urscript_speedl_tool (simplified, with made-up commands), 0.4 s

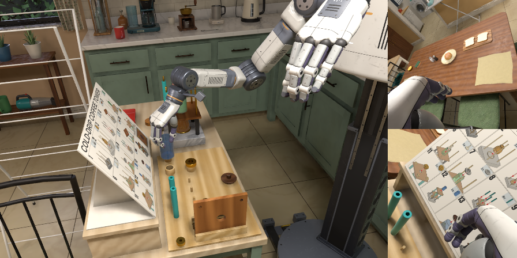R -121 561 842, -1 100 0, -76 0 -65, 23, tips 15 28 124, 23 66 125, 6 66 125, -10 40 66, -21 40 59. L 192 211 486, 0 100 0, 76 0 65, 96, tips 15 12 123, 21 -106 124, 4 -106 125, -13 -107 122, -28 -104 102. Base. Camera 773, -3 52 85, 100 5 0

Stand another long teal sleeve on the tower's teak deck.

right: speedl(in_tool([0.161, 0.101, 0.089, 0.01, 0.01, -0.33]), a=5)
right: rq_move(193)
right: set_thumb([0.000, 0.000, 0.000])
right: set_index([0.000, 0.000, 0.000])
right: set_middle([0.000, 0.000, 0.000])
right: set_ring([0.000, 0.000, 0.000])
right: set_little([0.000, 0.000, 0.000])
left: speedl(in_tool([0.000, 0.000, 0.000, 0.00, 0.00, 0.00]), a=5)
left: rq_move(0)
left: set_thumb([0.000, 0.000, 0.000])
left: set_index([0.000, 0.000, 0.000])
left: set_middle([0.000, 0.000, 0.000])
left: set_ring([0.000, 0.000, 0.000])
left: set_little([0.000, 0.000, 0.000])
set_base([0.000, 0.000, 0.000])
